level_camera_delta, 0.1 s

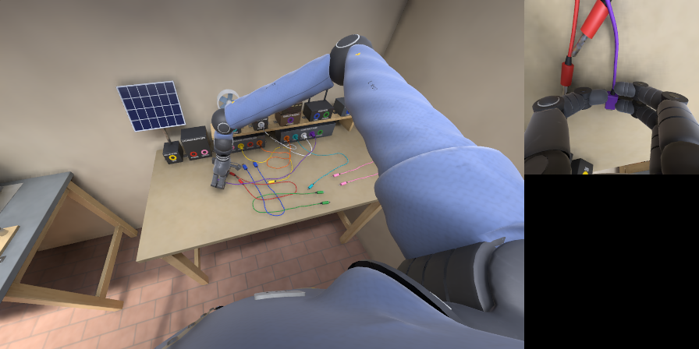R -206 707 556, -19 98 -1, -24 -5 -97, 9, tips 0 -17 158, 15 13 159, -15 17 160. Base. Head -15 49. Camera 1561, 0 76 65, 100 0 0

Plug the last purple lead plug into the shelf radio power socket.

R500500500500500500491t500514492i500491496m500486494 B500500500
